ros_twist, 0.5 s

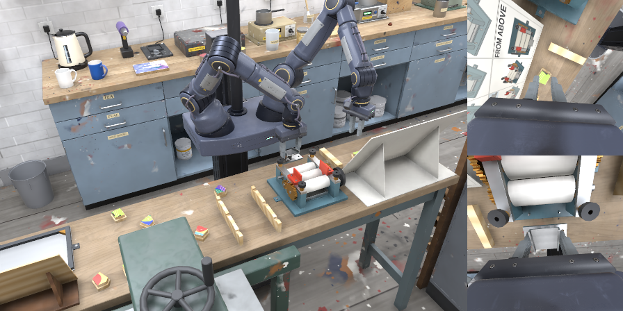R 334 71 97, 0 -1 -100, 2 -100 1, 54. L 391 323 156, 0 0 -100, -95 -30 0, 24. Base. Camera 1437 -578 964, -77 29 -57, 38 92 -5

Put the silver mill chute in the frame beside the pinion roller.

right_twist: {linear: {x: 0.050, y: 0.002, z: -0.020}, angular: {x: 0.00, y: 0.00, z: -0.02}}
right_gripper: {position: 0.044}
left_twist: {linear: {x: 0.000, y: -0.001, z: 0.000}, angular: {x: 0.00, y: 0.00, z: 0.00}}
left_gripper: {position: 0.024}
cmd_vel: {linear: {x: 0.000, y: 0.000}, angular: {z: 0.000}}
